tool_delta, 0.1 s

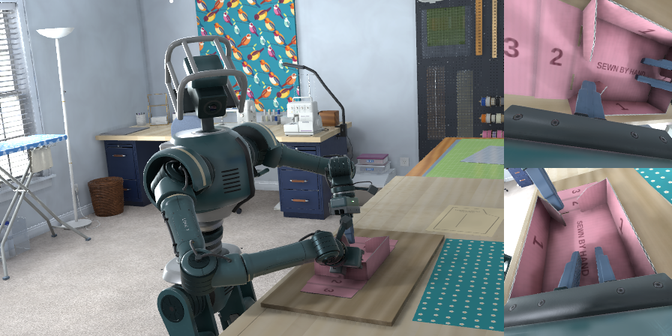R 218 610 1545, 41 52 75, 88 -2 -47, 24. L 235 589 1676, 5 94 -34, -46 -28 -84, 0. Base. Camera 639, -2 21 98, 100 8 0

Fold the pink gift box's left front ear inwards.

R487497509501501503501 L510502487503498500501 B500500500
